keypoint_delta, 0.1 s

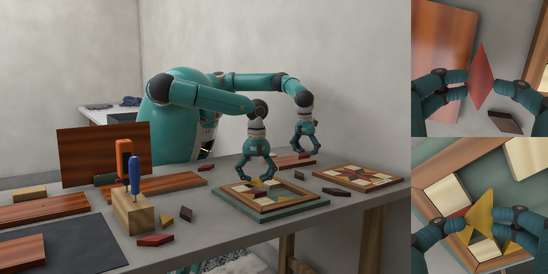R 161 375 1049, 0 100 -1, 100 0 7, 29, tips 0 -24 130, 12 21 131, -12 21 131. L 415 370 1361, 9 99 8, 59 1 -81, 29, tips 0 25 130, 12 -21 131, -12 -21 131. Base. Camera 432, 0 21 98, 100 1 0

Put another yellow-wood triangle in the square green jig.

R545504513519500493487500504t500514493i500489495m500489495 L500500500491500512509500488t500486493i500512494m500512493 B500500500
